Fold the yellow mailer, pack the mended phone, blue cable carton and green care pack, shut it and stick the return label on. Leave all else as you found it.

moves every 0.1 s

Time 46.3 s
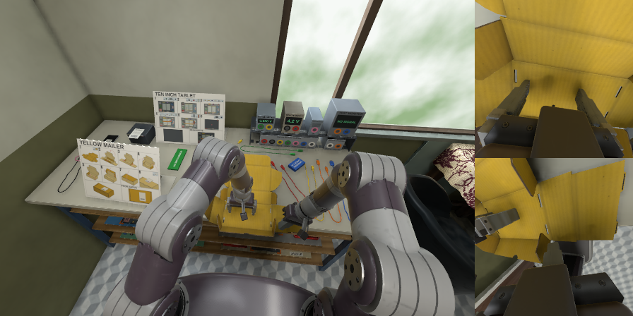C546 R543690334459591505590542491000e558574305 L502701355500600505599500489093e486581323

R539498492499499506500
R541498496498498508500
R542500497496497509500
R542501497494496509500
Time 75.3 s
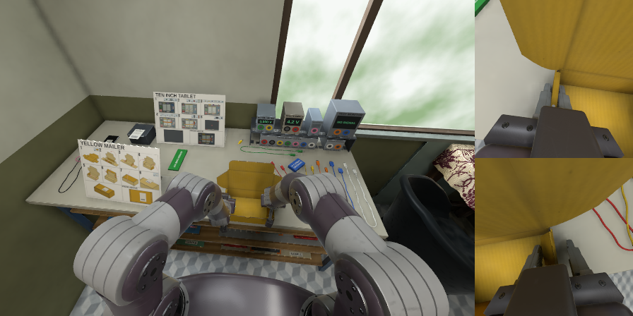C546 R537695364515588545599489488050e537586302 L484698370503569573599507489015e473592307

R503500506518499497500e504523469
R503500505517498498500e501513486
R502500505517498498500e498508498
R502500504518498499500
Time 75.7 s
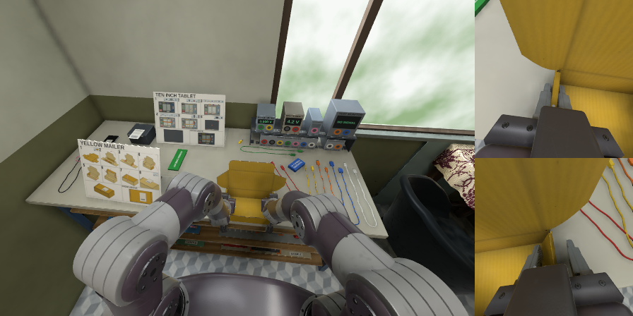C546 R538694367516573567599489488050e537593294 L484697370503569573599507489015e473592307

R500501502514499500500
hold
R501502498501500499500
hold
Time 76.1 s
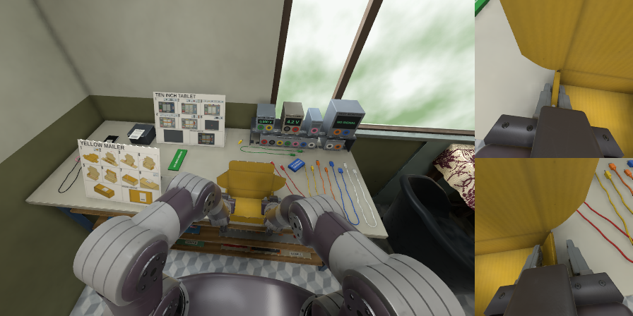C546 R537694367514566573599491489050e537594294 L484698370503569573599507489015e473592307

R502503498500500499460
R502503498500500499460
R502503498499501499460
R504502499500501499487
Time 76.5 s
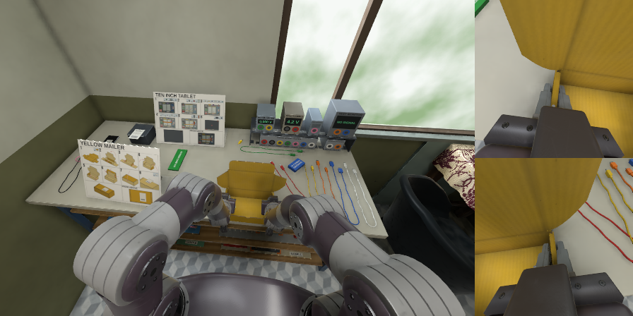C546 R537694367513567573599492489015e537594294 L484697370503569573599507489015e472592307

R502502499
hold
hold
hold
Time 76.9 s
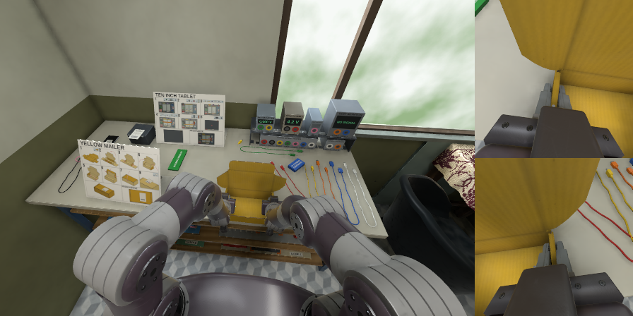C546 R537694367513567573599493489014e537594294 L484697370503569573599507489015e472592307

hold
R502505499500501497507
R502509499
R502512498500501498507
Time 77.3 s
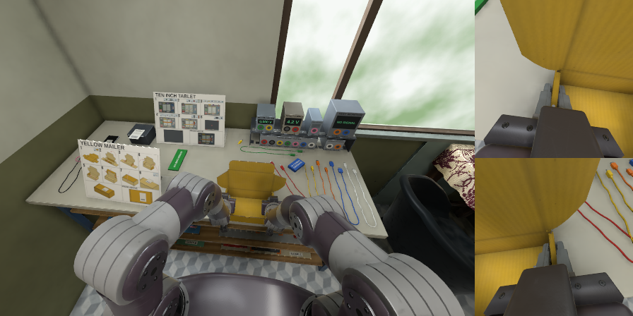C546 R537695367513566574599492490015e537595294 L484698370503569572599507489015e473592307

R502514498500502499507
R502514498499501498500
R502512498500501498507
hold
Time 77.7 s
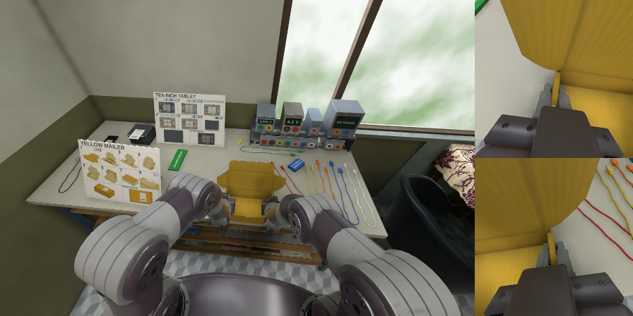C546 R537696367514568572599492488016e537595296 L484698371503569572599507489015e473593307

R501510498502500498507
hold
hold
R501511498501500498510
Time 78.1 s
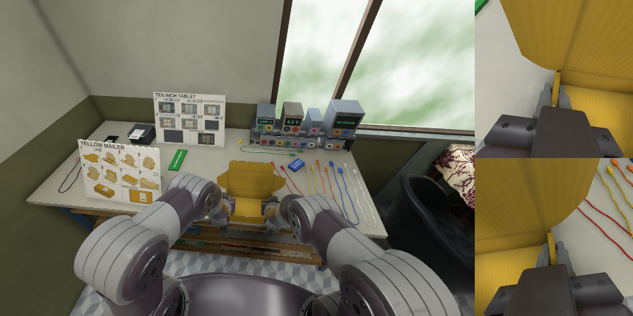C546 R537696367514568572599492489026e536595296 L484698371503569572599507489015e472593307

R501512498501500498508
hold
R502510499
hold
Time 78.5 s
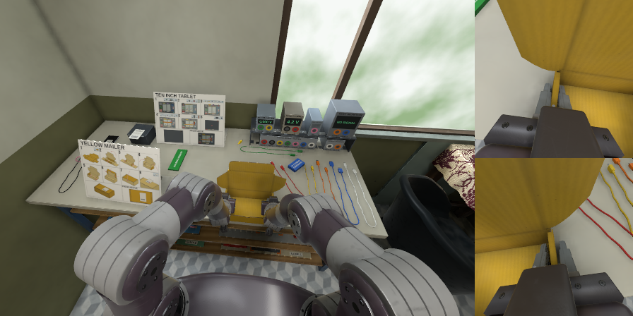C546 R537696367514569571599491489024e537595296 L484698371503569573599507489015e473593307

hold
hold
hold
R502505499503501499487 L499500501
R502500501 L499498503
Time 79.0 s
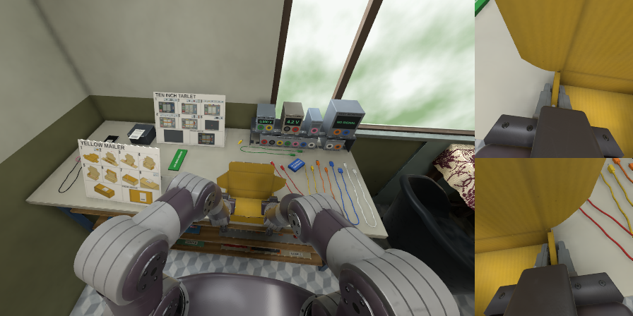C546 R537696367514569571599492489016e537595296 L484697370503569573599507489015e473592307

R503499514 L500498515
R504500529503500498500e498504527 L501498529e500506505
R505502535502499498494e499504532 L502500534501499502500
R506502533 L502501533
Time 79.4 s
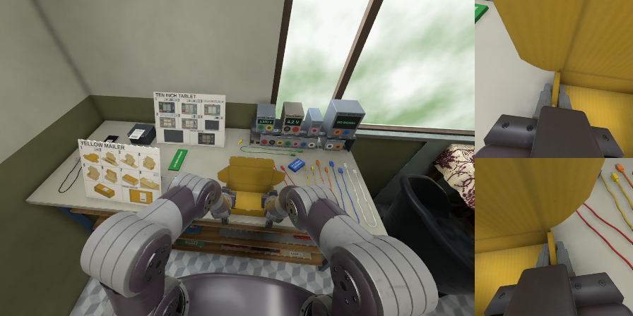C546 R538695377513567573599492489015e537595303 L485697380503567574599507490015e472595309

R504502520e501507511 L501500520e500510506
R503502507 L500500507
hold
hold
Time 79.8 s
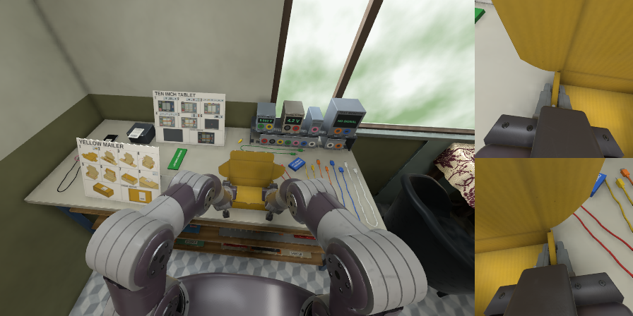C546 R539694382513567573599492490015e538595306 L485695385502567574599508490015e472595311

R503502499501501498515 L500500500502500501515
hold
L500501500
hold
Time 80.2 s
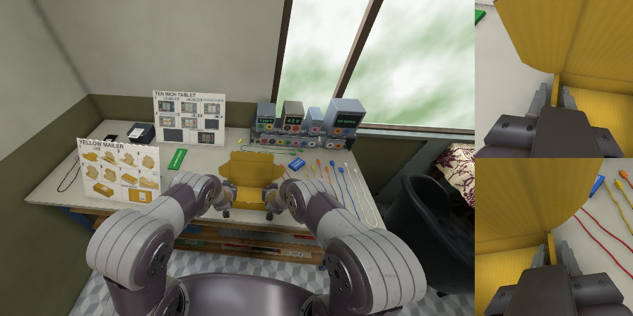C546 R539694382514567573599491490030e538595306 L485695385502567574599508490030e472596310

R501500495 L500498497
R498487482 L500485483
R495472467499500499500 L499470468500500501500
R496465463493501498500 L497465464494499502500
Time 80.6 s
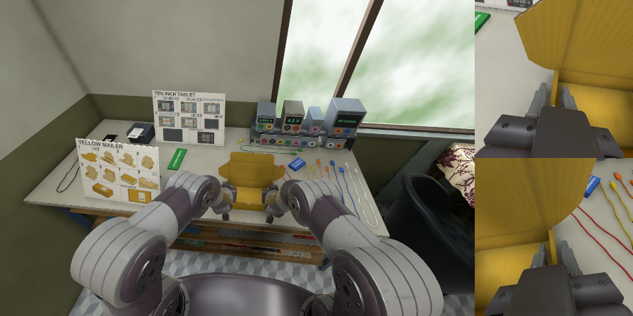C546 R538688375514567573599491490030e537588299 L485689377501567574599509490030e471589304

R499471466486502498500 L496470469487498504500
R503480477479503498500 L495480480480498506500
R505487484475503498500 L494487488476498507500
R505492489477503499500 L494491493478498505500
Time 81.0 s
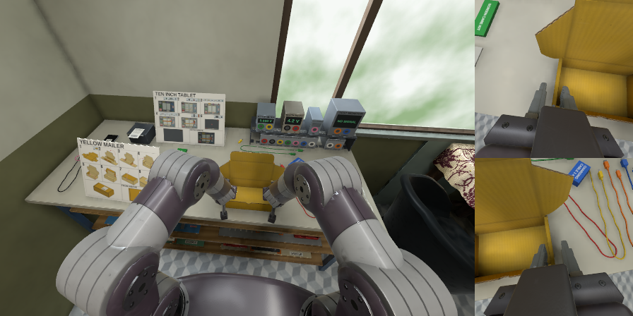C546 R538679367518581556598486489030e536570302 L483680370495581559599513490030e472571306

R505493491481503500500 L494492494481497503500
R505493491483503501500 L493492493483497503500
R506493491484502503500 L493493493484498501500
R507494492484502505500 L492494495484499499500
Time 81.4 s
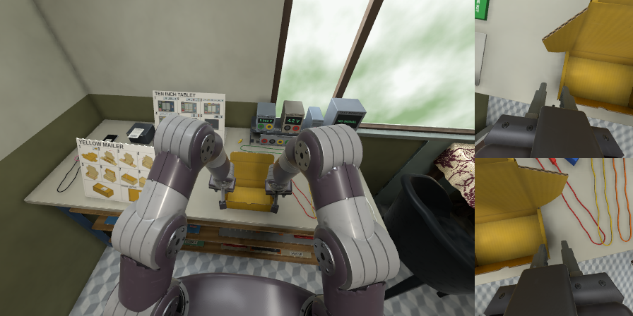C546 R541675362518594529598484490030e537561309 L480676366489594532598515490030e474561315

R507494493485502506500 L492494495485499497500
R509494493485501510500 L490493495483499493500
R511493492483501515500 L487492495480499489500
R509493495486501515500 L491493497484499488500
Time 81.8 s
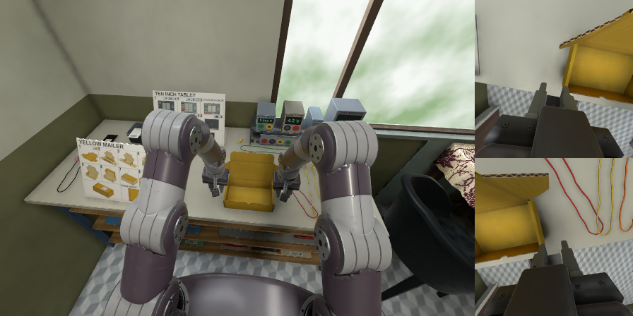C546 R545672360505600506599496490030e545561312 L475673365498600507599503489030e466561319

R504496498 L496496499492500493500
hold
L500499498
R500499498500500500500
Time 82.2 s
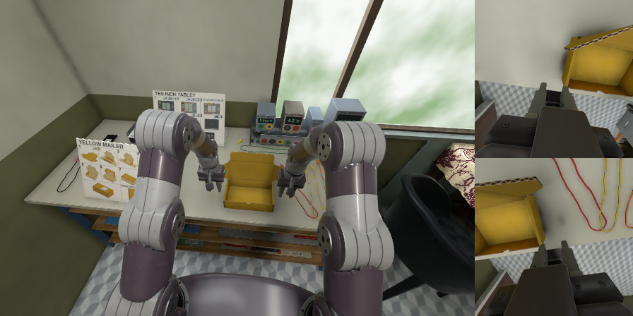C546 R546671359498600500599502490030e547562312 L474672365504600500599496489030e464561320

hold
hold
hold
hold
R500499498
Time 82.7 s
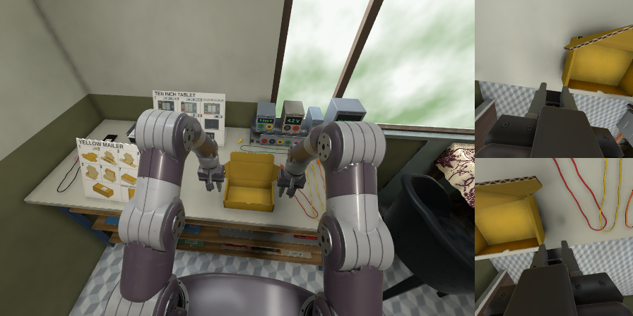C546 R546671359498600500599502490030e547562312 L474672365504600500599496489030e464561320

hold
hold
hold
L496492481499489502500
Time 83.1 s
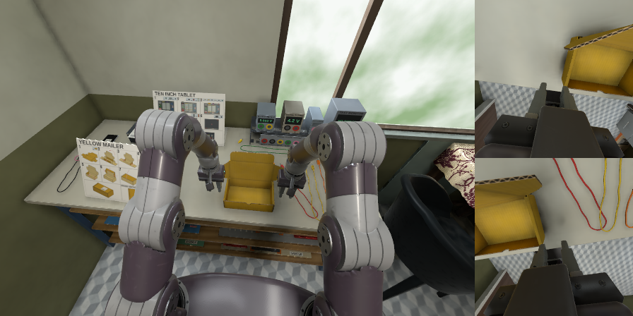C546 R546671359498600500599502490030e547562312 L474672364504600500600496491030e464561320

L492485462498478504500
L490481454498474504500
L490481454498474504500
L490482454497473505500
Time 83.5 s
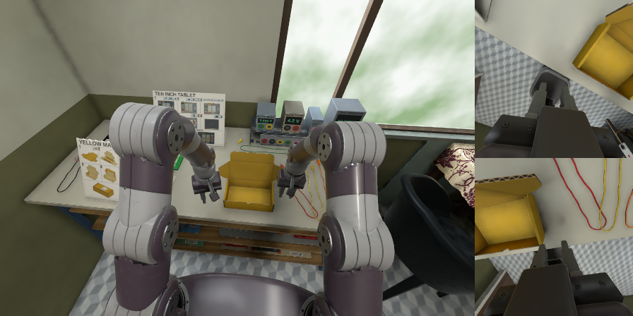C546 R546671359498600500599502490030e547562312 L470664346498600498596503529030e463551308

L491483457497475505500
L494489473498485503500
L497496489499494501500
Le501498504
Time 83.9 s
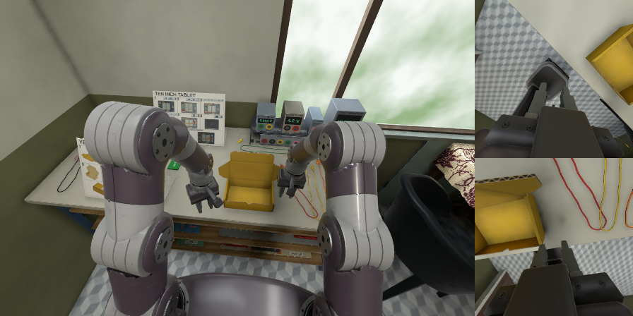C546 R546672359498600500599502490030e548562313 L468661337495600496588507546030e462546300

L500500499499500500500
hold
hold
B499503498
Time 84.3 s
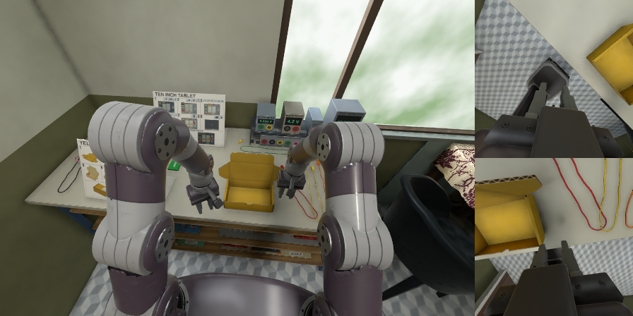C546 R546673359498600500599502490030e547563313 L468662336495600495589507546030e462547301

B498509494
B497517490
B495523486
B493530482
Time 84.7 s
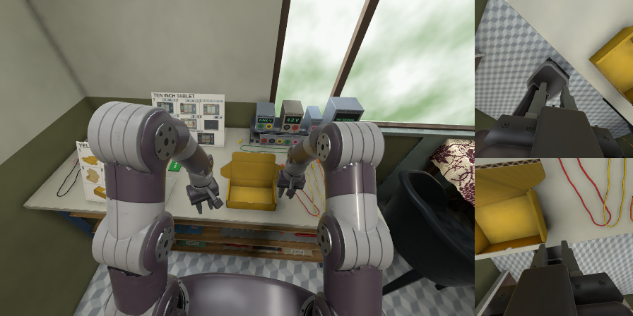C546 R546673359497600500599503490030e548563313 L468662336495600495589507546030e463547300

B492536478
B492542474
B491547471
B490552468
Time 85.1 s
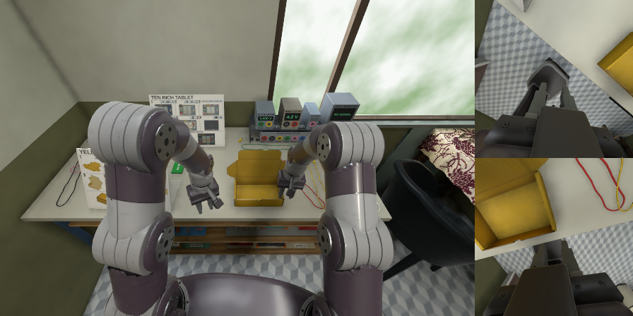C546 R546673359497600500599503490030e549563314 L468662336495600495589507546030e464547301

B489556465
B488561463
B487564461
B487567459
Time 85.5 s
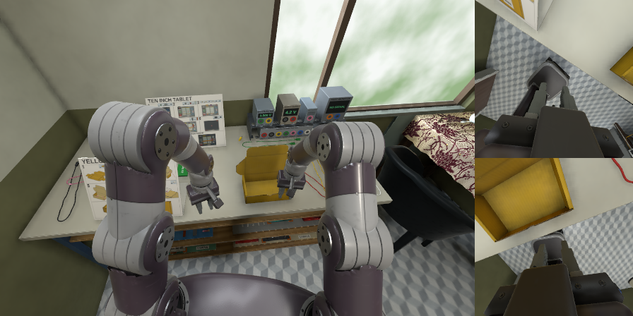C546 R546673359497600500599503490030e547563313 L468662337495600495589507546030e462547301

B487570457
B487571456
B486572456
B486572456
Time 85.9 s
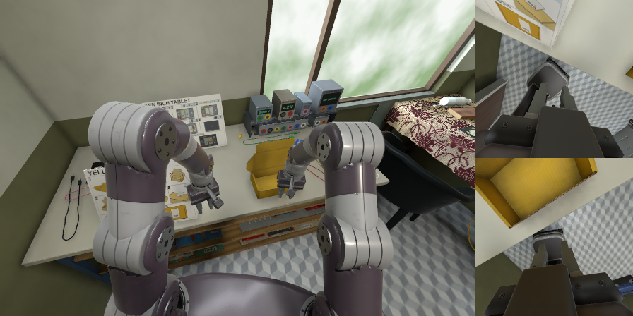C546 R546673359498600500599502490030e550563314 L468662337495600495589507546030e465547301

B486572455
B487572456
B487570457
B488567459
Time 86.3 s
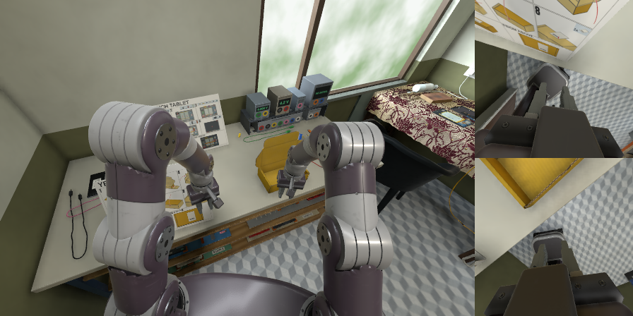C546 R547673359498600500599502490030e551563315 L468662337495600495589507546030e465547301

B488564460
B488561463
B488557465
B489552468
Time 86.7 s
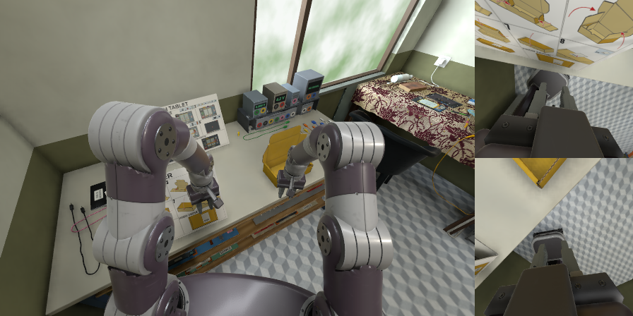C546 R546673359498600500599502490030e548563313 L468662337495600495589507546030e463547301

B491547471
B492542474
B493536478
B493530482
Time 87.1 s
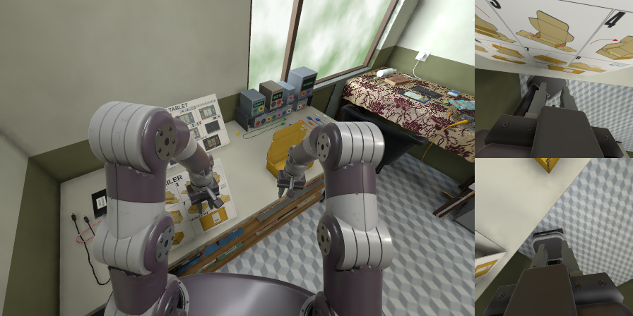C546 R547673359498600500599502490030e549563314 L468662337495600495589507546030e464547301

B495523486
B496517489
B498510494
hold
